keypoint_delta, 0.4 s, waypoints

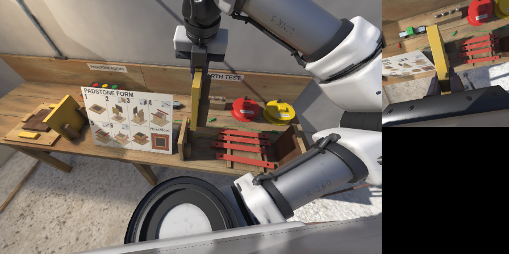R 23 227 356, 1 97 25, 99 2 -13, 18. Base. Camera 648, 0 80 60, 100 0 0

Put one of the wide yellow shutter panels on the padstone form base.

R500498499518501499483500503 B501535494
